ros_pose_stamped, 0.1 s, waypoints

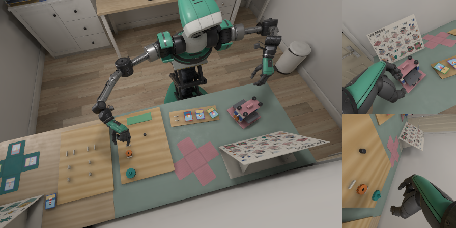R 642 -583 170, 72 -25 -64, 32 95 0, 33, tips 15 14 124, 15 80 126, 7 43 74, -10 40 66, -22 39 59. L 472 252 213, 0 -30 -95, -100 0 0, 33, tips 15 -23 124, 24 -71 125, 7 -71 125, -10 -40 66, -21 -39 60. Base. Camera 946 -351 1021, -43 7 -90, 24 97 -4
right_pose: {position: {x: 0.6417, y: -0.5827, z: 0.1703}, orientation: {x: 0.149, y: 0.894, z: -0.068, w: 0.416}}
right_gripper: {position: 0.0330}
right_thumb: {thumb_x: 0.0148, thumb_y: 0.0136, thumb_z: 0.1244}
right_index: {index_x: 0.0154, index_y: 0.0799, index_z: 0.1257}
right_middle: {middle_x: 0.0065, middle_y: 0.0434, middle_z: 0.0743}
right_ring: {ring_x: -0.0096, ring_y: 0.0402, ring_z: 0.0660}
right_little: {little_x: -0.0217, little_y: 0.0390, little_z: 0.0592}
left_pose: {position: {x: 0.4724, y: 0.2517, z: 0.2132}, orientation: {x: 0.699, y: -0.698, z: 0.108, w: 0.110}}
left_gripper: {position: 0.0327}
left_thumb: {thumb_x: 0.0149, thumb_y: -0.0234, thumb_z: 0.1240}
left_index: {index_x: 0.0239, index_y: -0.0710, index_z: 0.1252}
left_middle: {middle_x: 0.0067, middle_y: -0.0712, middle_z: 0.1251}
left_ring: {ring_x: -0.0098, ring_y: -0.0402, ring_z: 0.0659}
left_little: {little_x: -0.0207, little_y: -0.0392, little_z: 0.0597}
base: {forward: 0.0000, left: 0.0000, turn_left: 0.000}

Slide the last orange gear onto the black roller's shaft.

right_pose: {position: {x: 0.6412, y: -0.5831, z: 0.1223}, orientation: {x: 0.151, y: 0.895, z: -0.068, w: 0.415}}
right_gripper: {position: 0.0327}
right_thumb: {thumb_x: 0.0149, thumb_y: 0.0138, thumb_z: 0.1244}
right_index: {index_x: 0.0145, index_y: 0.0794, index_z: 0.1256}
right_middle: {middle_x: 0.0065, middle_y: 0.0434, middle_z: 0.0744}
right_ring: {ring_x: -0.0096, ring_y: 0.0407, ring_z: 0.0655}
right_little: {little_x: -0.0216, little_y: 0.0390, little_z: 0.0592}
left_pose: {position: {x: 0.4729, y: 0.2516, z: 0.2130}, orientation: {x: 0.699, y: -0.698, z: 0.108, w: 0.110}}
left_thumb: {thumb_x: 0.0147, thumb_y: -0.0232, thumb_z: 0.1240}
left_index: {index_x: 0.0240, index_y: -0.0706, index_z: 0.1252}
left_middle: {middle_x: 0.0063, middle_y: -0.0707, middle_z: 0.1252}
left_ring: {ring_x: -0.0097, ring_y: -0.0402, ring_z: 0.0659}
left_little: {little_x: -0.0210, little_y: -0.0393, little_z: 0.0590}
base: {forward: 0.0000, left: 0.0002, turn_left: 0.000}
